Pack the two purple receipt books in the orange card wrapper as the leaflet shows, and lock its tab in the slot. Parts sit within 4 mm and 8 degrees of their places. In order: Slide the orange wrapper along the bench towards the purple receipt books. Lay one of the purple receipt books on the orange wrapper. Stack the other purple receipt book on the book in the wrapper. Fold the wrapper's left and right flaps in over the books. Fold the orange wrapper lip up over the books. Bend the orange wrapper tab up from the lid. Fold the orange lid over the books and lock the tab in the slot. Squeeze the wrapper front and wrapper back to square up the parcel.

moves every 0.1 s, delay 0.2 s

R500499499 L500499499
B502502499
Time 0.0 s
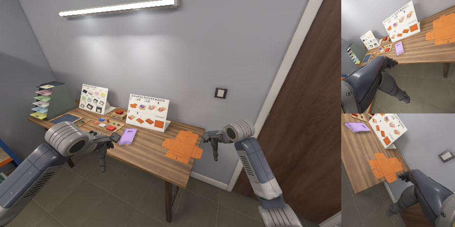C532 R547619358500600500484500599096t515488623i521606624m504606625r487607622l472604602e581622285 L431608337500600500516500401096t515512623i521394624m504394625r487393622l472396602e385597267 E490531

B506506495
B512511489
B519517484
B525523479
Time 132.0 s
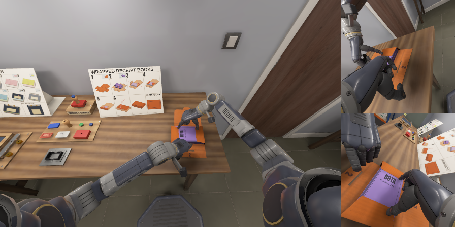C551 R522655350498600490400499508067t515490623i515599625m506544574r490540566l478540559e585609289 L513659310505600504425507434027t516482606i516424608m506456574r490460566l478461560e422629259 E496550

hold
Ri501496501 L500500499
Rt501503501
hold
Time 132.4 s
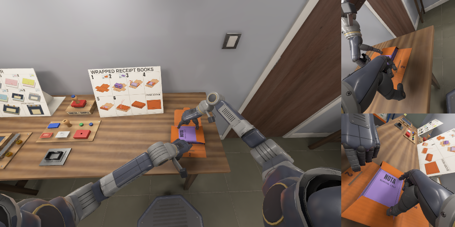C551 R522655350499600490400499508067t515490623i515600625m506544574r490540566l478540559e585609289 L513660310505600504425507435027t516482606i516424608m506456574r490460566l478461560e422630258 E496550

hold
Rt501502500
hold
Ri501495501
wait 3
Ri500494502
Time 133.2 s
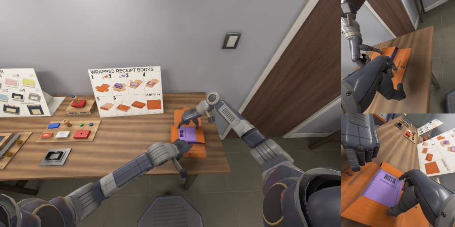C551 R522655350499600490400499508067t515490623i516600625m506544574r490540566l478540559e585609289 L513660310505600504425507435027t516482606i516424608m506456574r490460566l478461560e422630258 E496550

hold
Ri500493502
Ri500494501
Ri500495501
Ri500497500
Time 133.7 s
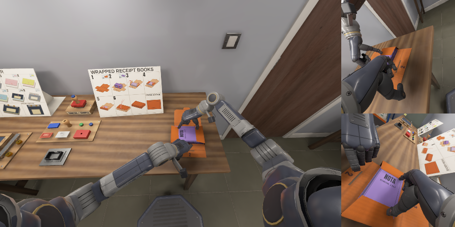C551 R522655350498600490400499508067t515490623i515599626m506544574r490540566l478540559e585609289 L513660310505600505425507435027t516482606i516424608m506456574r490460566l478461560e422630258 E496550

hold
Ri501497500
hold
hold
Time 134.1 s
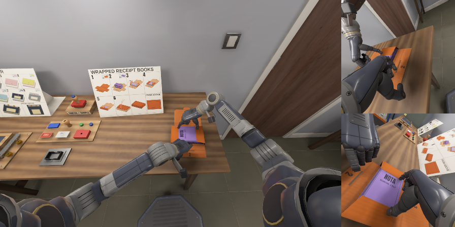C551 R522655350499600490400499507067t515490623i515600625m506544574r490540566l478540559e585609289 L513660310505600505425507435027t516482606i516424608m506456574r490460566l478461560e422630258 E496550

Ri500495502
Ri500494502
Ri500493502
hold
hold
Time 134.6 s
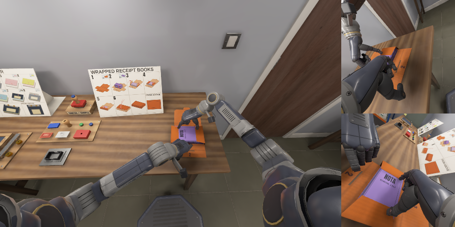C551 R522655350499600490400499507067t515490623i515599625m506544574r490540566l478540559e585609289 L513660310505600505425507435027t516482606i516424608m506456574r490460566l478461560e422630258 E496550

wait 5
Ri501494501
hold
hold
hold
hold
Ri500493502
hold
Ri500492502
hold
Ri501493501
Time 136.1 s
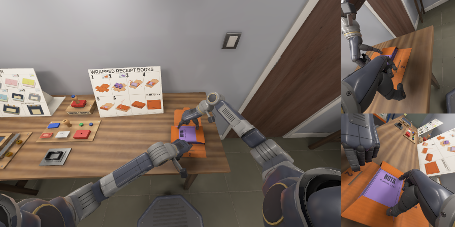C551 R522655350499600490400499508067t515490622i515599626m506544574r490540566l478540559e585609289 L513660310505600505425507435027t516482606i516424608m506456574r490460566l478461560e422630258 E496550

Ri501494501
Ri501495501
hold
hold
hold
Ri500494501
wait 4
R502503498500500504500i501493501 L501492503503504499500t500505503i499496503
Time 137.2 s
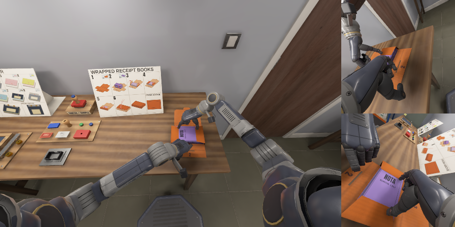C551 R522655350499600490400499508067t515490623i515599625m506544574r490540566l478540559e585609289 L513660310505600505425507435027t516482606i516424608m506456574r490460566l478461560e422630258 E496550

R503500498500500509500 L502484506505507499500t500509511i499488515
R503499499500501511500 L501481507506509498500t500515516i499482517
R503498499500501512500i500508499 L501482507505509498500t497523513i500477511
R503498499500501513500i499512498 L500482507505509498500t498520506i500484502
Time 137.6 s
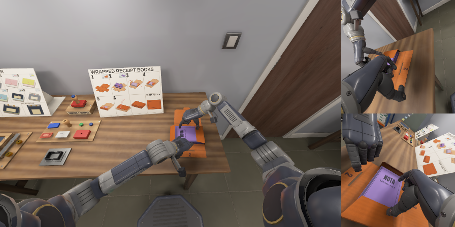C551 R522654350491599491401492508063t516490623i516592626m506544574r490540566l478540559e585610288 L513655312506599509420510441038t516489614i515415618m506456574r490460566l478461560e421628261 E496550

R503498499500501514500i499511498 L500483506505509498500t501514501
R503498498501501514500i499506498 L499485507505509498500t501505499
R502498498501501513500 L500487508505509497500t501502500
R501500499500501509500t500502500 L500490508505509497500
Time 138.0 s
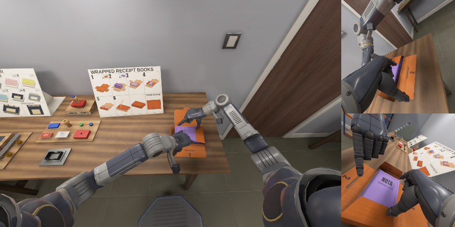C551 R523652350475597492403476509069t516490623i515604624m506544574r490540566l478540559e585613284 L513648315511598515413517453070t515511623i515396624m506456574r490460566l478461560e416625267 E496550

L500493509505509497500
L500494509505510497500
L499494509505510498500e488485514
L500494509505509498500e489484514
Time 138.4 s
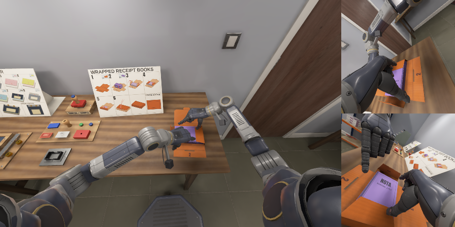C551 R523650350467594493406468510068t516491622i515603625m506544574r490540566l478540559e584615282 L514644319518596521409524467070t515512623i515396624m506456574r490460566l478461560e412620271 E496550

L500495510504509497500e491485513
L500496510504510497500
L500496510504510497500
L500496511504510497500
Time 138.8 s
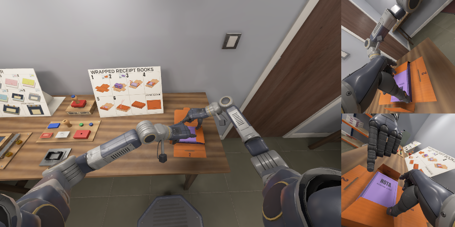C551 R523651350467594493406468510067t516492622i515603625m506544574r490540566l478540559e584615282 L514641324524594524406529482070t515512623i515396624m506456574r490460566l478461560e408614277 E496550

L500497512504509497500
L500497513504509496500
L500498512504509497500
L500498507502506498500
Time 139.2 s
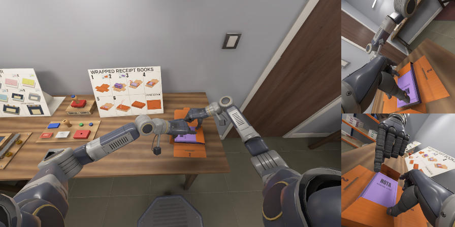C551 R523651350467594493406468510067t516492622i515603625m506544574r490540566l478540559e584615281 L515640329532591526406533498070t515512623i515396624m506456574r490460566l478461560e406609282 E496550

hold
hold
hold
L500500499
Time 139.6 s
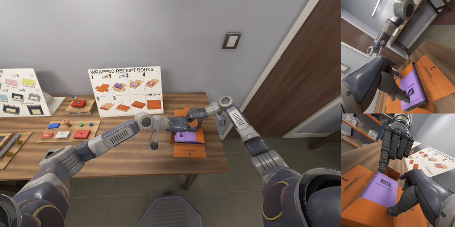C551 R523651350467594493406468510067t516492622i515603624m506544574r490540566l478540559e584615281 L515639332536590525407536506070t515512623i515396624m506456574r490460566l478461560e407608283 E496550

hold
L501501499
hold
Rt501500500
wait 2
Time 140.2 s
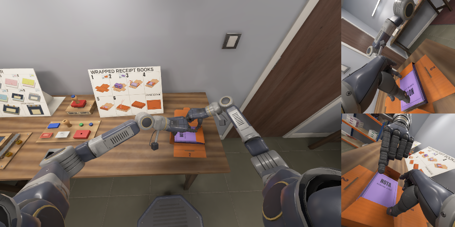C551 R523651350467594493406468510068t516491622i515604624m506544574r490540566l478540559e584615281 L515640332536590525407536505070t515512623i515396624m506456574r490460566l478461560e407608283 E496550

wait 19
Rt501500500
hold
hold
hold
hold
hold
L499501500
L499508500
R500503498 L498515501
R501503498 L494516501e500506493
L490514500e496505492
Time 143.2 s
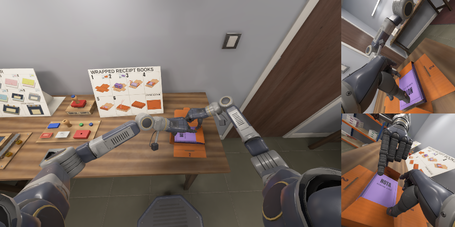C551 R523651350467594493406468510068t516491622i515604624m506544574r490540566l478540559e584615281 L515642332536590525407536505070t515512623i515396624m506456574r490460566l478461560e407609282 E496550

R501502498 L486511500e494505490
R501502498 L483509499e493505488
Rt502499500 L481508500e493504487
R501502498500500502500 L482508500e494504488
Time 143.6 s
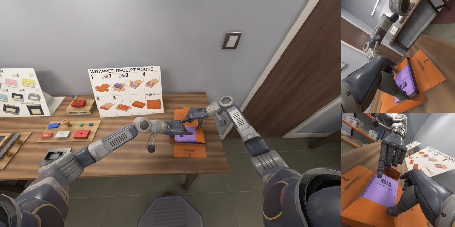C551 R524650350467594493406468510066t516493622i515604624m506544574r490540566l478540559e585615281 L510648333536590526407536505070t515512623i515396624m506456574r490460566l478461560e406611279 E496550

L484509500
L486511499t500501500
L489512499
L493510499
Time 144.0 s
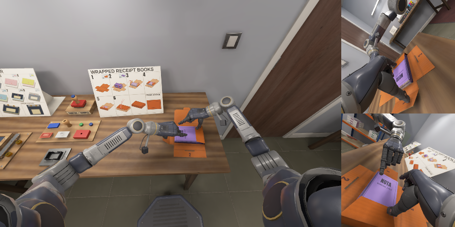C551 R524650350467594493406467509066t516493623i515604624m506544574r490540566l478540559e585615281 L503652333536590526407536505070t515511623i515396624m506456574r490460566l478461560e404613273 E496550

L497505500t500502499
L499502500
hold
hold
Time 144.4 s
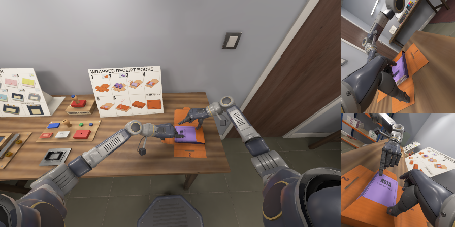C551 R524650350467594493406467509066t516493623i515604624m506544574r490540566l478540559e585615281 L501655333536590525407536505070t515512623i515396624m506456574r490460566l478461560e403615270 E496550

Rt503498500
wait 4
L499500499
L493499500
L487498500t500501499
R500503498 L484499500
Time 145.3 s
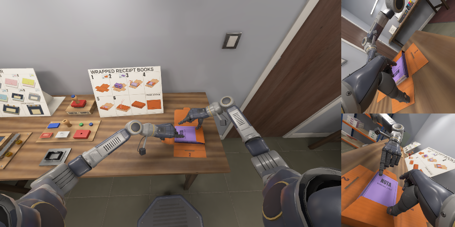C551 R524650350467594493406467509066t516493623i515604624m506544574r490540566l478540559e585615281 L500655333536590525407535505070t515512623i515396624m506456574r490460566l478461560e403615270 E496550

L485501499t500500501e494499493
L491501499
L497500500
hold
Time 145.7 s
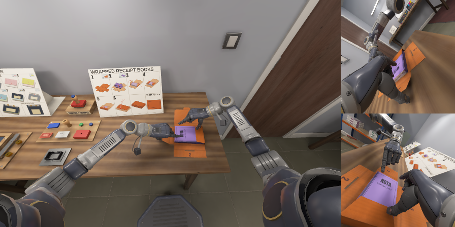C551 R524650350467594493406467509066t516493623i515604624m506544574r490540566l478540559e585615281 L494655333536590526407536505071t515513622i515396624m506456574r490460566l478461560e401615267 E496550

hold
hold
L500500499
hold
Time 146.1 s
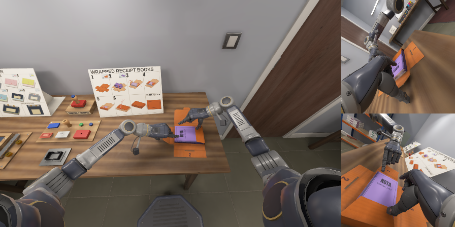C551 R524650350467594493406467509066t516493623i515604624m506544574r490540566l478540559e585615281 L493655333536590525407536505071t515513623i515396624m506456574r490460566l478461560e401615267 E496550

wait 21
R501503498 L508500499
R502504498 L517500499
R503504498 L520499498
L519496499
R502504498 L516490498501500499500
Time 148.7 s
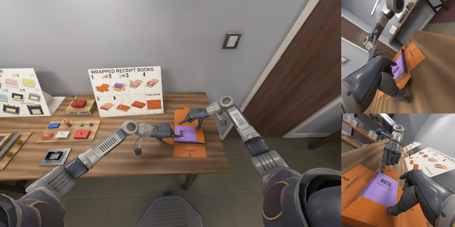C551 R524650350467594493406467509066t516493623i515604624m506544574r490540566l478540559e585615281 L497655333536590525407536505071t515513623i515396624m506456574r490460566l478461560e402615269 E496550

L512486498501501498500
L511484498500501497500e501496507
L512483499500501497500e501496508
L514486499500500497500e503497509
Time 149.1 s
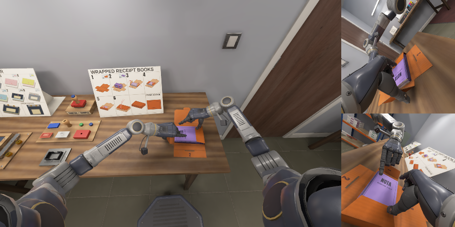C551 R525651350467594493406468509064t516495623i515604624m506544574r490540566l478540559e585615281 L504652333537589526407537506071t515513623i515396624m506456574r490460566l478461560e404615272 E496550

L516490498
L518493498
L519496499
L520500499501500501500t500498500
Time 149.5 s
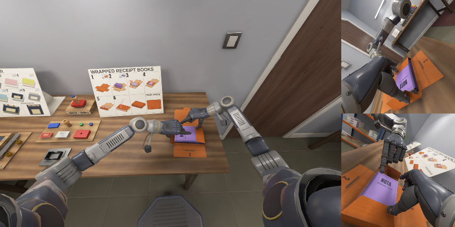C551 R525650350467594493406468509064t516495623i515604624m506544574r490540566l478540559e585615281 L510646333541588525409540506072t515513623i515396624m506456574r490460566l478461560e405613276 E496550

L519505499500500503500t500498501
L517512500499498509500
L513516501500496513500e512481527
L507511500500497509500
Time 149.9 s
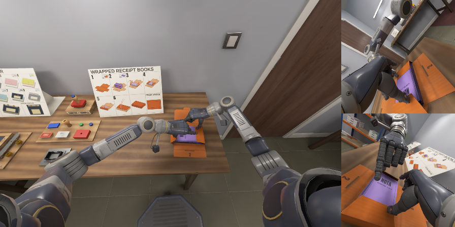C551 R525650350467594493406468509064t516495623i515604624m506544574r490540566l478540559e585615281 L518646332539589525408538507071t515513623i515396624m506456574r490460566l478461560e410612282 E496550

L502504500500499503500
L500500499t501499500
hold
L500500499
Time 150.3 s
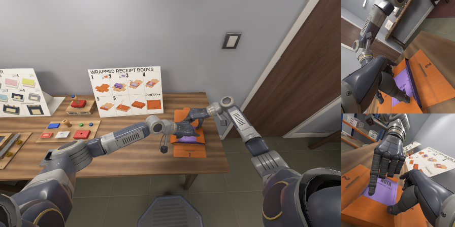C551 R524651350467594493406467509064t516495623i515604624m506544574r490540566l478540559e585615281 L521651333526593526404526503071t514512623i515396624m506456574r490460566l478461560e413607289 E496550

hold
hold
Lt501499500
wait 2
Lt502498500
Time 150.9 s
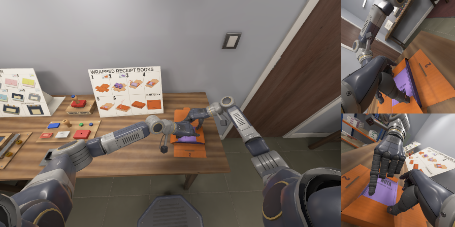C551 R525651350467594493406468509064t516495623i515604624m506544574r490540566l478540559e585615281 L521651333526593526404526503071t515512622i515396624m506456574r490460566l478461560e413607289 E496550

Lt502496501
hold
Lt502495501
Lt502496501
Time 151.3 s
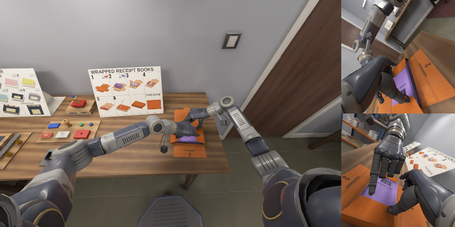C551 R525651350467594493406468509064t516495623i515604624m506544574r490540566l478540559e585615281 L521651333526593526404526503070t515512622i515396624m506456574r490460566l478461560e413607289 E496550

hold
hold
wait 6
Lt502498501
hold
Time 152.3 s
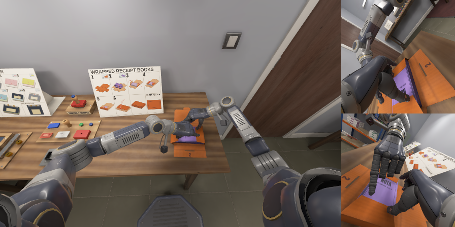C551 R525651350467594493406468509064t516495623i515604624m506544574r490540566l478540559e585615281 L521651333526593526403526503068t515510623i515396624m506456574r490460566l478461560e413606289 E496550

hold
Lt502499500
L501500499
L506499499500500499500
L511497498500500498500t502498500
L506494498500501496500
L497491499501501495500t500501500
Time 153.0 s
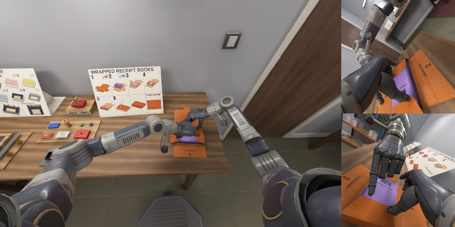C551 R525651350467594493406468509064t516495623i515604624m506544574r490540566l478540559e585615281 L522651333526593526404526503068t516510623i515396624m506456574r490460566l478461560e414606289 E496550

L484490500501501494500t498504500
L474493500500501494500
L471498500500501496500e482507479
L473503500e485504483
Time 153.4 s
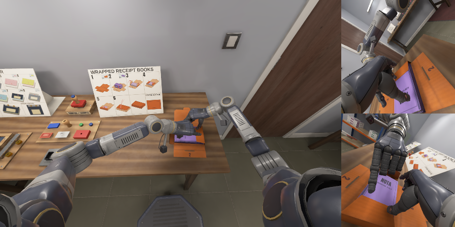C551 R524651350467594493406467509064t516495623i515604624m506544574r490540566l478540559e585615281 L521647332532591526405532505069t516510623i515396624m506456574r490460566l478461560e411608286 E496550

L475507500e488504484
L478509500e491505485
L480511500500500500500e493505486
L481513500
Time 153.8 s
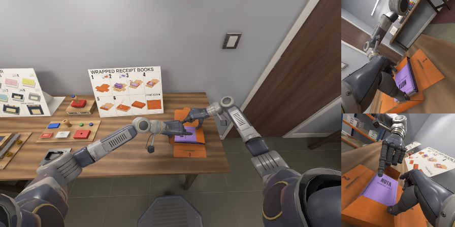C551 R525651350467594493406468509064t516495623i515604624m506544574r490540566l478540559e585615281 L509648333536590526407536505071t515512623i515396624m506456574r490460566l478461560e405611278 E496550

L486513500
L491512500t500501500
L496507500
hold
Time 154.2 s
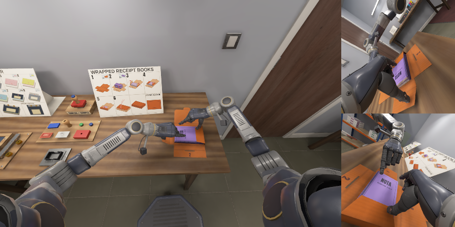C551 R525651350467594493406468509064t516495623i515604624m506544574r490540566l478540559e585615281 L502654333536589526407536506070t515512623i515396624m506456574r490460566l478461560e403614272 E496550

hold
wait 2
L500500499
L495499499
L488498500t500502499
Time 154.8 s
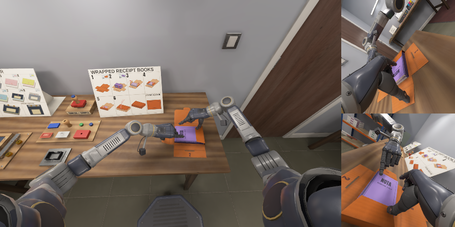C551 R525651350467594493406468509064t516495623i515604624m506544574r490540566l478540559e585615281 L500655333536590526407536505070t515512623i515396624m506456574r490460566l478461560e403614271 E496550

L485499500t500501500
L486501500
L491501499
Lt500499500
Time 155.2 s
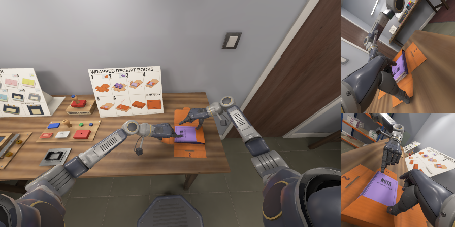C551 R525651350467594493406468509064t516495623i515604624m506544574r490540566l478540559e585615281 L496655333536590526407536505072t515513622i515396624m506456574r490460566l478461560e401615268 E496550

hold
hold
hold
L500500500
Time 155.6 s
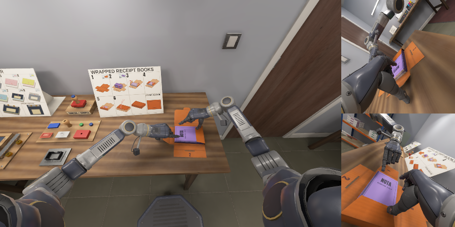C551 R525651350467594493406468509064t516495623i515604624m506544574r490540566l478540559e585615281 L494655333536590526407536505071t515513623i515396624m506456574r490460566l478461560e401615267 E496550

hold
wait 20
L511500500e503498509
L521500500e507498514
L523500500e509500513
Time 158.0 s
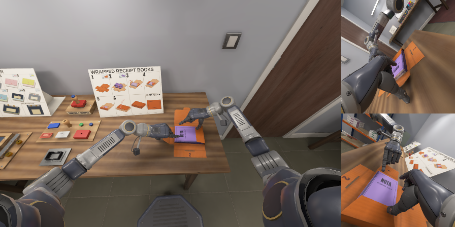C551 R525651350467594493406468509064t516495623i515604624m506544574r490540566l478540559e585615281 L494655334536590526407536505070t515512623i515396624m506456574r490460566l478461560e401615267 E496550

L519498499500500499500e509501509
L515495498500501497500e507502505
L511492498501501496500e505502502
L509491499501501497500
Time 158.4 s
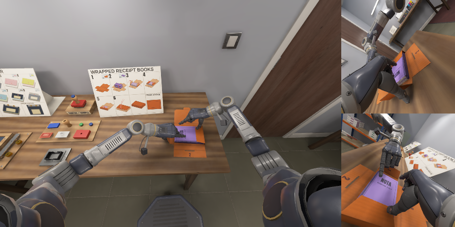C551 R525651350467594493406468509064t516495623i515604624m506544574r490540566l478540559e585615281 L503655333537589525407537506071t515512623i515396624m506456574r490460566l478461560e404614272 E496550

L509490499
L508490499500500499500
L508490499
L509492499
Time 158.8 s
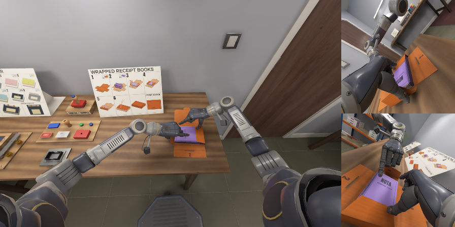C551 R525651350467594493406468509064t516495623i515604624m506544574r490540566l478540559e585615281 L508651333541588525409540507071t515512623i515396624m506456574r490460566l478461560e405614274 E496550

L510494499
L510495499
L511497498
L511499498500500501500
